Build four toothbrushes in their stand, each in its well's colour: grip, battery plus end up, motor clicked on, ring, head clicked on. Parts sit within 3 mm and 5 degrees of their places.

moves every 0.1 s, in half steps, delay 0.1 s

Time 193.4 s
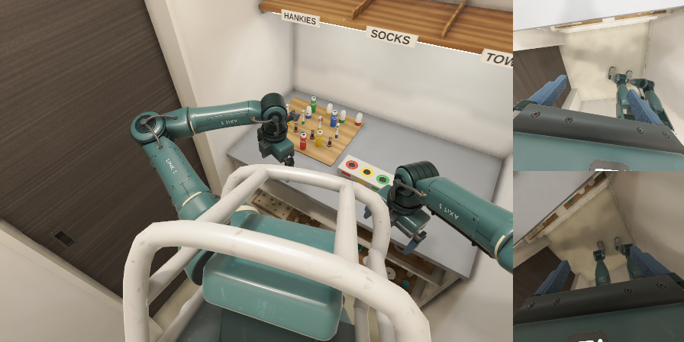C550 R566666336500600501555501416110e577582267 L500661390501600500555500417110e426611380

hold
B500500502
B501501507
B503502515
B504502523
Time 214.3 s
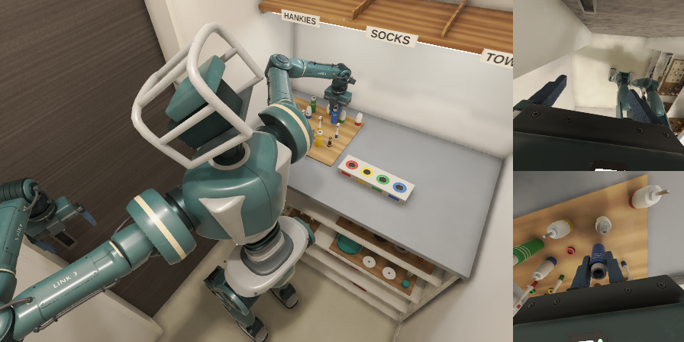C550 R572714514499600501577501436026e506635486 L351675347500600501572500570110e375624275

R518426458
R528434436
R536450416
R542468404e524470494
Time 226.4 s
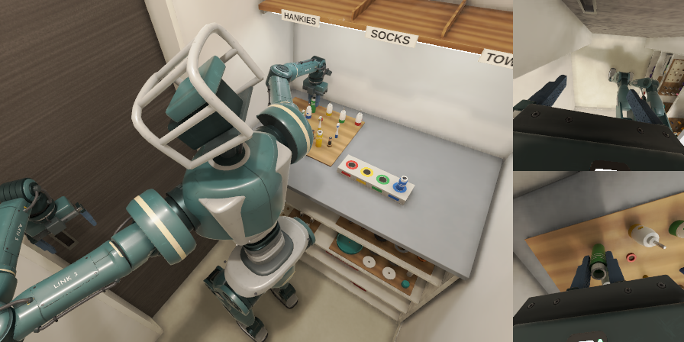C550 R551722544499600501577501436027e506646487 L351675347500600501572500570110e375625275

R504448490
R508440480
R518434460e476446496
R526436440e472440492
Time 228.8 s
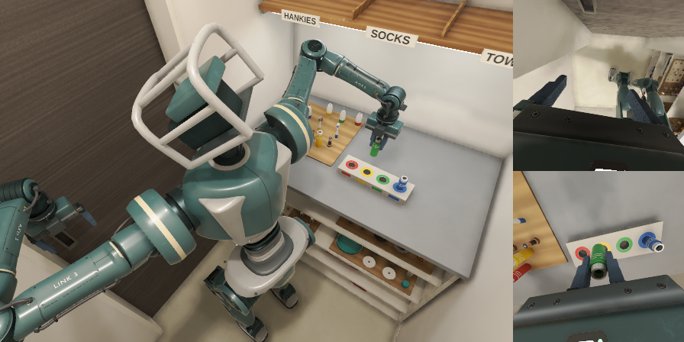C550 R599701434499600502576502435027e542625478 L351675346500600501572499570110e375625275

R528540438
R520546456498500500500
R510542476
R504534490
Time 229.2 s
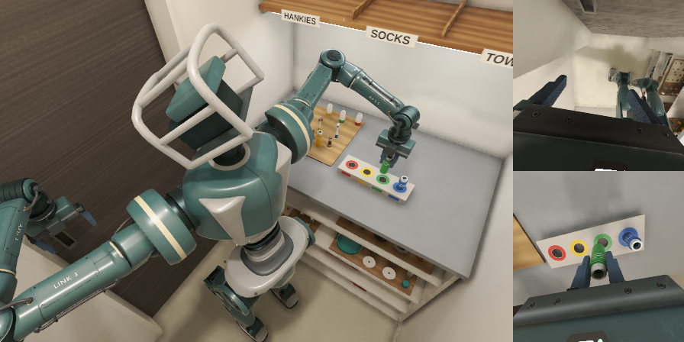C550 R603709424499600501576502436027e553631473 L351675346500600501572499570110e375625275

R502522498
R500512500
hold
hold
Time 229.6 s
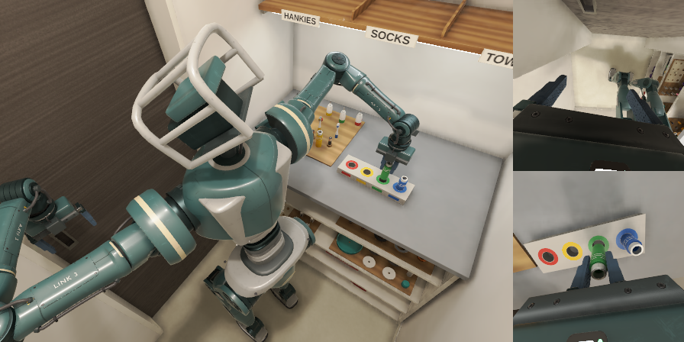C550 R604713424499600501576501436027e554631472 L351675347500600501572500570110e375625275

R500500500
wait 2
R500502502
R502506502
R502510502500500498500
R500512500
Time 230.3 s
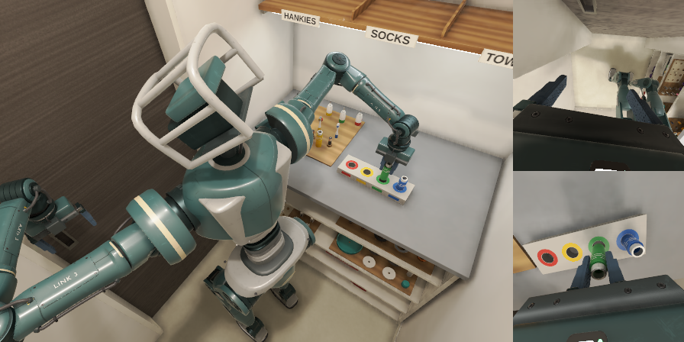C550 R604714424499600501576501435027e554632472 L351675346500600501572500570110e375625275

R500512500
R502510500
R502510502
R500510502
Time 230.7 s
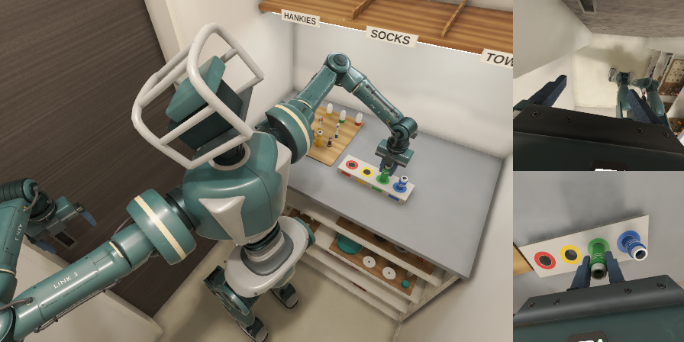C550 R604717424500600501576501435027e554632472 L351675346500600501572500570110e375625275

R500512500
R500510498
R500508500
R500508500
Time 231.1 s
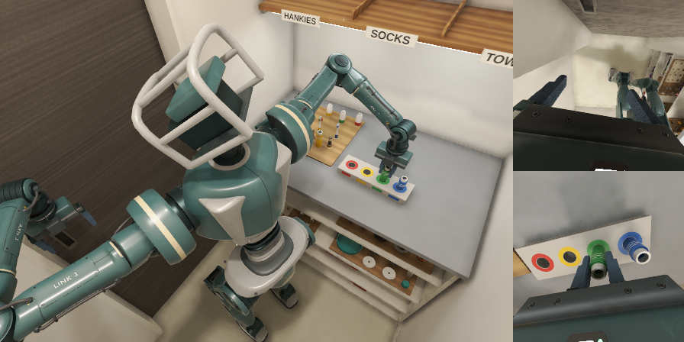C550 R604719424500600501576501435027e555632471 L351675346500600501572500570110e375625275

R500510500
R500510500
R500510500
R500510500
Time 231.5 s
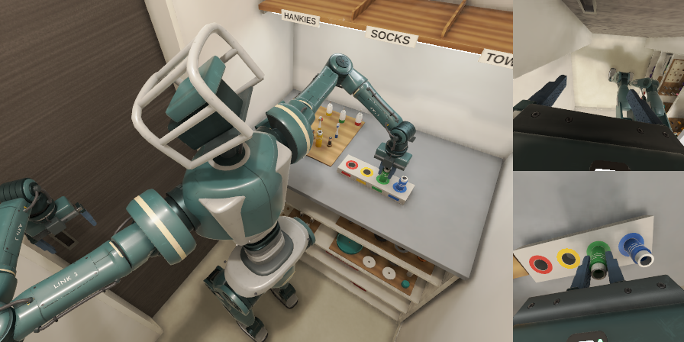C550 R604721424500600501576501435027e556633471 L351675346500600501572500570110e375625275

R500508500
R500508500
R500508500
hold
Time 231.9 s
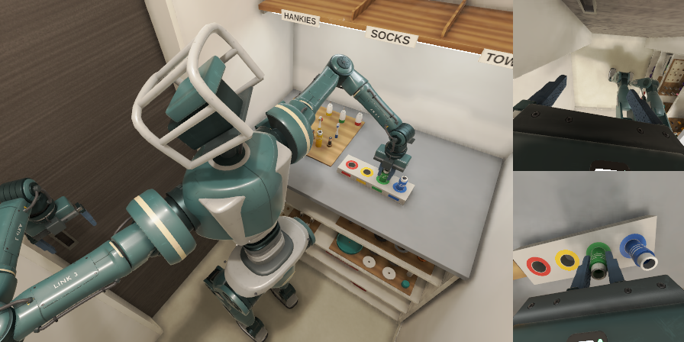C550 R604723424500600501576501435027e556633471 L351675346500600501572499570110e375625275

hold
R500500500500500500519
hold
hold
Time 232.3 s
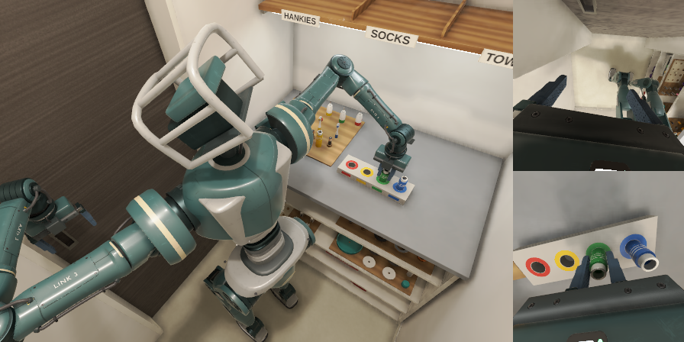C550 R604723424500600501576501435038e556633471 L351675346500600501572500570110e375625275

hold
hold
R500490500
R500472500
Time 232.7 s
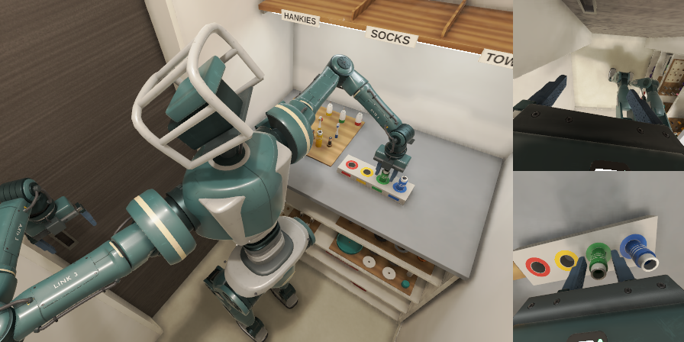C550 R604722424500600501576501435046e556633471 L351675346500600501572500570110e375625275

R500450500
R498434502
R484432516
R466440536
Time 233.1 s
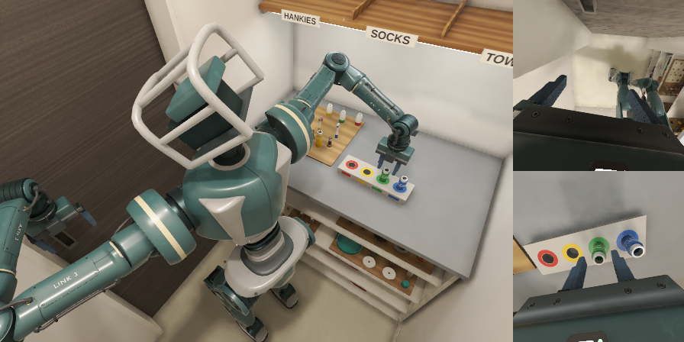C550 R602708426500600501576500435046e551630474 L351675346500600501572500570110e375625275

R448456556
R434472568
R428486576
R426494578
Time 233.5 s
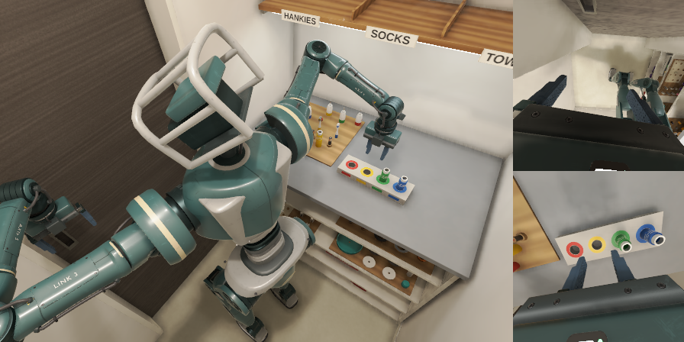C550 R590703439500600501576500435046e533622480 L351675346500600501572500570110e375625275

R424500580502500502500
R424502580
R424502580
R424500580
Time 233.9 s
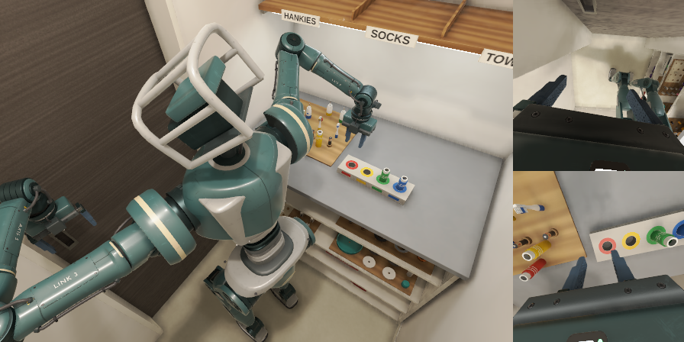C550 R573703456500600501576501435046e511616482 L351675346500600501572500570110e375625275

R426502580
R426506580500498502500
R430510574
R436512568500500500500
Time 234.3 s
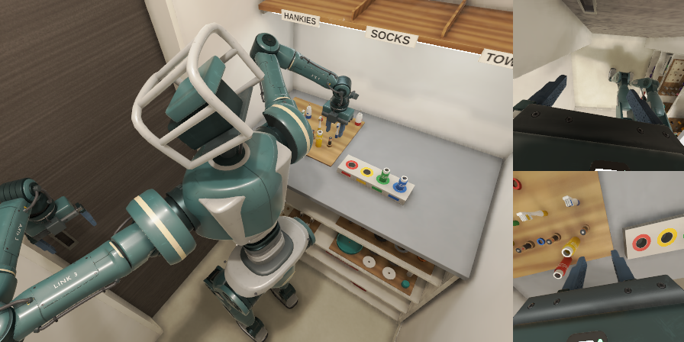C550 R558704473499600501577501436046e491615480 L351675346500600501572500570110e375625275

R448516554
R464520538e474504492
R482520522
R494514510
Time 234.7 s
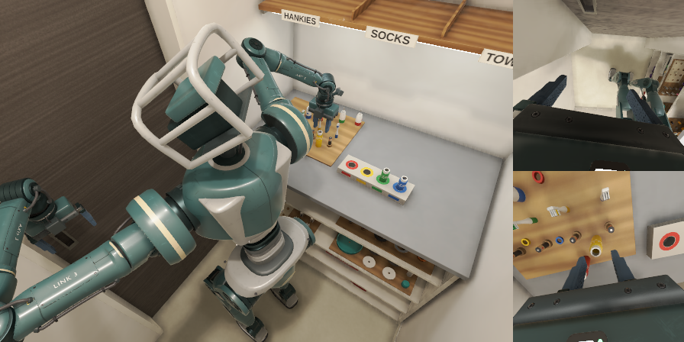C550 R549708482499600501577501436046e484617478 L351675346500600501572500570110e375625275

R498508502
hold
hold
hold
hold
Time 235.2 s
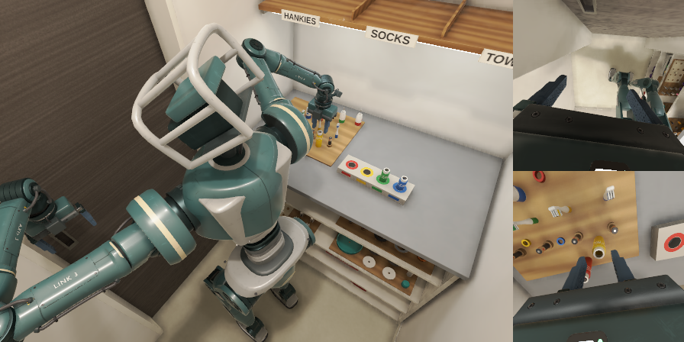C550 R549709482499600501577501436046e484617478 L351675346500600501572500570110e375625275

R504518500
R506540500
R504554502
R500556502
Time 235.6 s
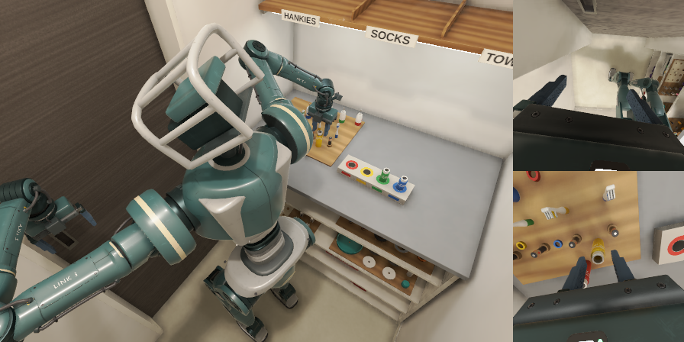C550 R550717482499600501577501436046e487621480 L351675347500600501572499570110e375625275

R500544500
R500528498
R500514500
R500504500
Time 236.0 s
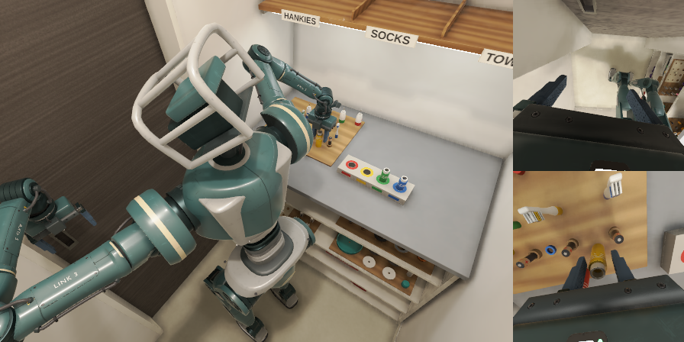C550 R550723482499600501577501436046e489625482 L351675346500600501572499570110e375625275

hold
R500498500500500500475
hold
hold
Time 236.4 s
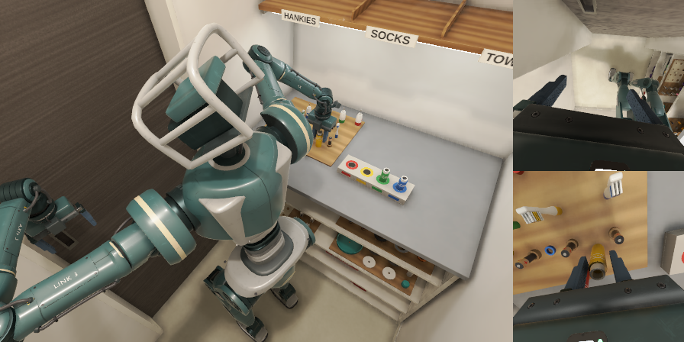C550 R550723482499600501577501436028e489625482 L351675346500600501572500570110e375625275

hold
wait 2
R500498500500500500492
R500488498
R504476494
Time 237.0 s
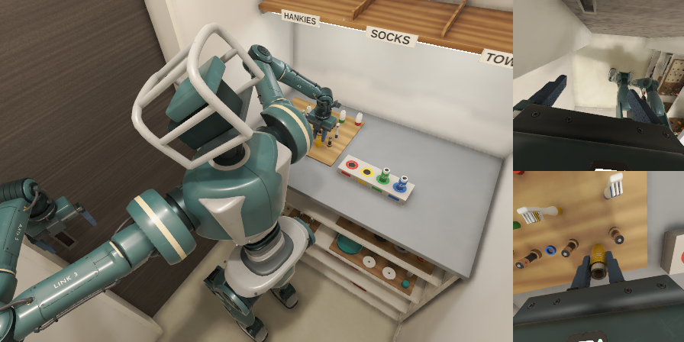C550 R550722482499600501577501436026e488624482 L351675347500600501572500570110e375625275

R514472484
R526474470
R540476454
R552476442
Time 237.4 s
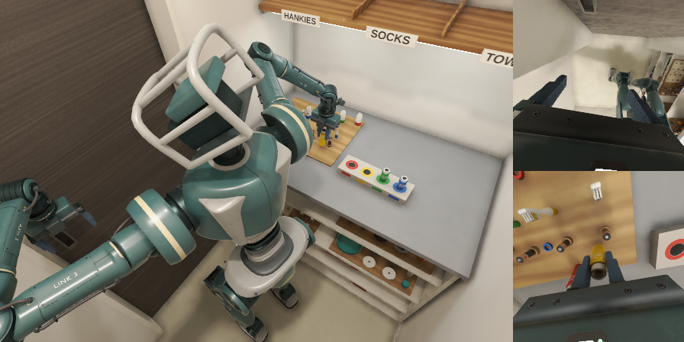C550 R555716476499600501577501436026e492622482 L351675347500600501572499570110e375625275

R558478434e564492510
R562482428
R566484424
R568486422
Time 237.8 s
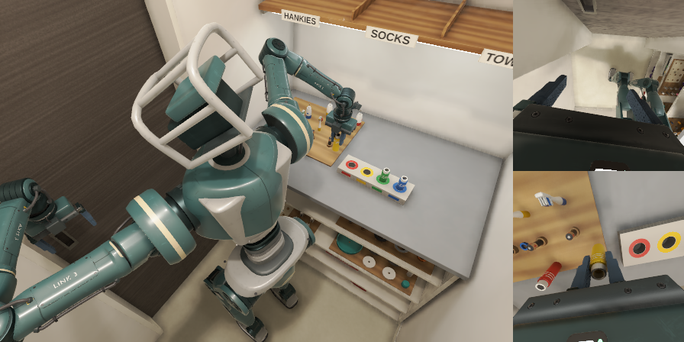C550 R570711459499600501577501436026e507621484 L351675347500600501572499570110e375624275

R568486422
R566488424
R562492430
R556498436
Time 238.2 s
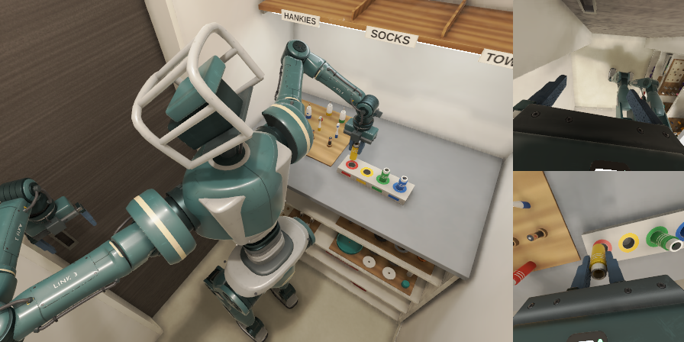C550 R584709443499600501577501436026e526625483 L351675346500600501572499570110e375624275

R548502446
R538506458
R524512472
R514516486500500500500
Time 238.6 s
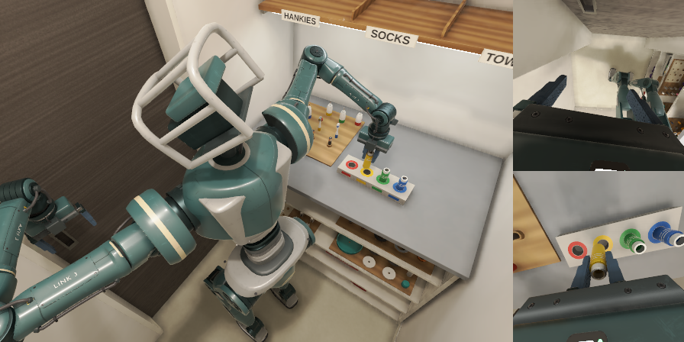C550 R591711435499600501577501436026e538629480 L351675346500600501572499570110e375624275

R506514494
R502508498
R500504500
hold
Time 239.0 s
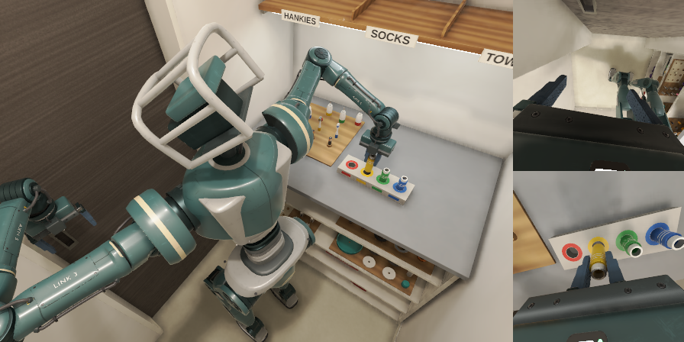C550 R592713434499600501577501436026e540630480 L351675346500600501572500570110e375624275

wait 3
R498502500
R498506500
R498510500498500498500
R498512500
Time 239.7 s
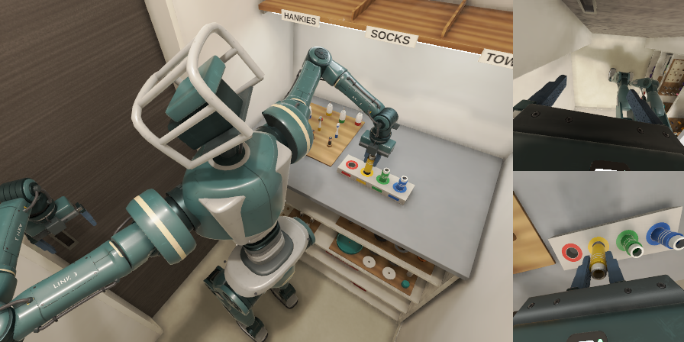C550 R591714434499600501577501436026e539630480 L351675346500600501572500570110e375624275

R498512500
R500510500
R502510502
R502510500
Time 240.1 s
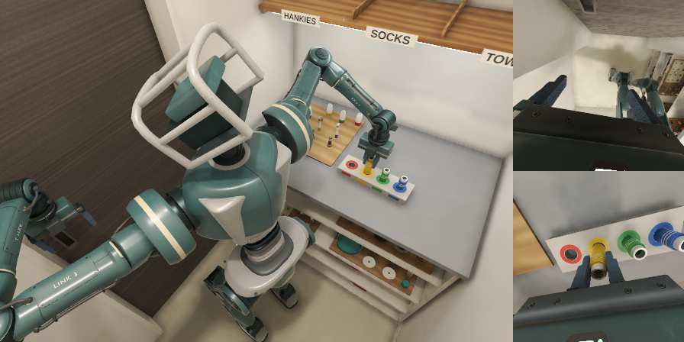C550 R591716435500600500577500436026e540630480 L351675346500600501572500570110e375624275

R500512500
R500510500
R500508500
R500508500
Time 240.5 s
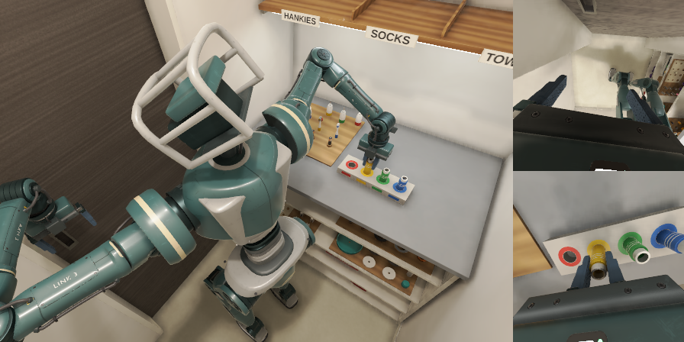C550 R591719435500600500577500436026e541630479 L351675347500600501572499570110e375624275

R500510500
R500510500
R500510500
R500508500
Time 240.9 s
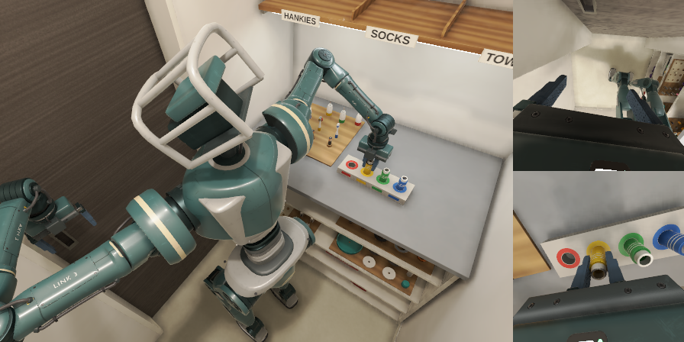C550 R591721435500600500577500436026e542631479 L351675347500600501572500570110e375624275

R500508500
R500508500
R500508500
hold
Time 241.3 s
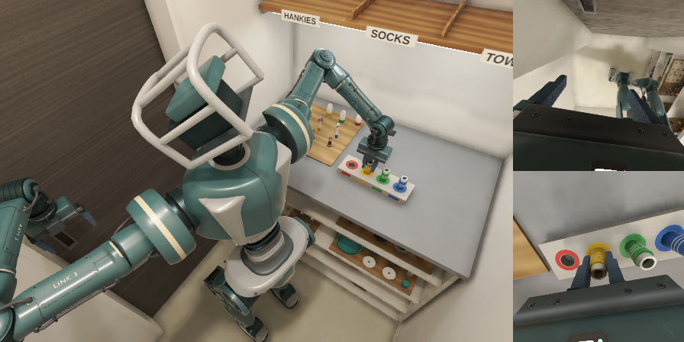C550 R591723435500600500577500436026e543631479 L351675347500600501572500570110e375624275

hold
R500500500500500500520
hold
hold
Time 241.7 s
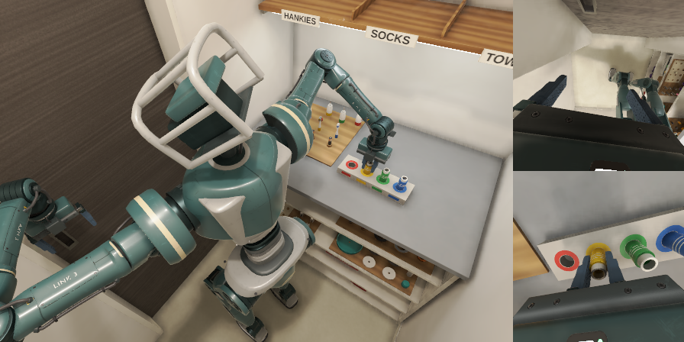C550 R591723435500600500577500436038e543631479 L351675346500600501572500570110e375624275

hold
R500498500
R500484500
R500466500
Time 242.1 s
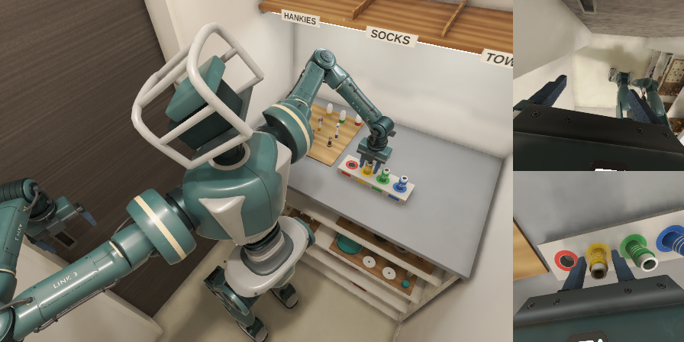C550 R591722435500600500577500436046e542631479 L351675346500600501572500570110e375624275

R500448500
R498438502
R482436512
R464440526
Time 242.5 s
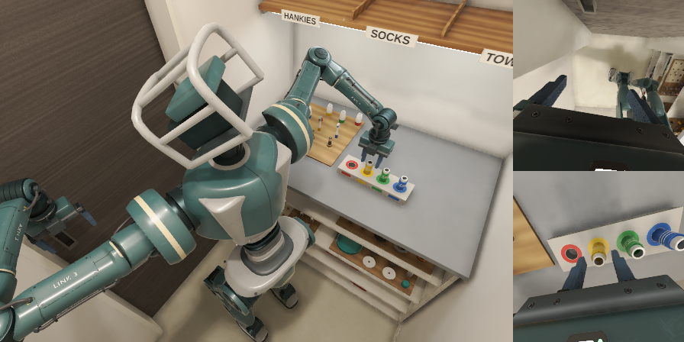C550 R590709436500600500577500436046e536628481 L351675346500600501572500570110e375624275

R444456542502500502500
R430474552
R420488560
R416496562
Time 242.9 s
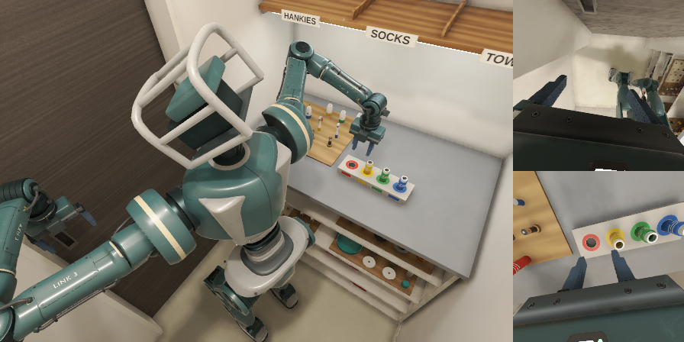C550 R578703444500600501577501436046e516623484 L351675346500600501572500570110e375624275

R414500564
R416504564
R416506564
R416508564
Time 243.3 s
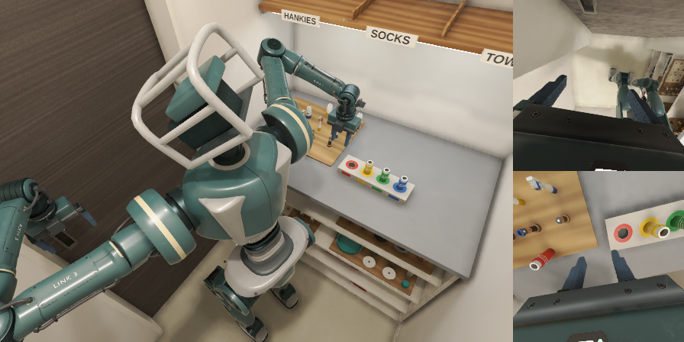C550 R558703460500600501577501436046e492620481 L351675346500600501572500570110e375624275

R414508564
R416510562
R424510558
R432512550
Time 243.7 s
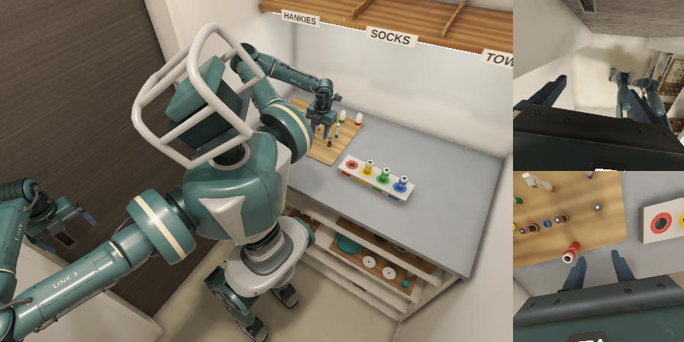C550 R540705473500600501577501436046e471620473 L351675346500600501572500570110e375624275

R448516540
R464516528
R482514516
R494510504
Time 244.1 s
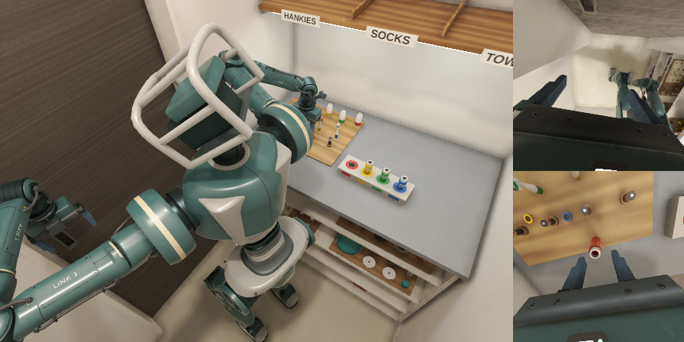C550 R531708479499600501577501436046e464621469 L351675347500600501572500570110e375624275

R500506500
hold
hold
hold
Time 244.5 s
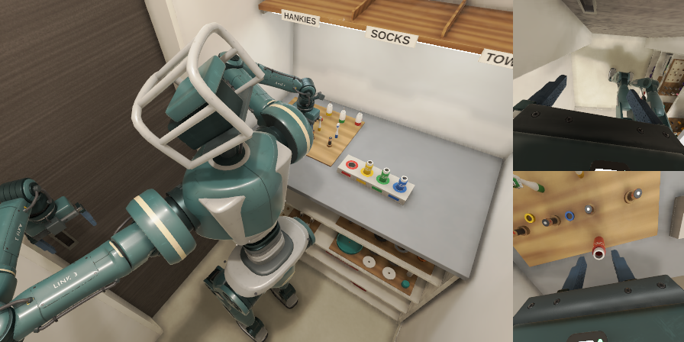C550 R531709479499600501577501436046e465622469 L351675346500600501572499570110e375624275

hold
R502518500
R502538500
R502554500
R500556500
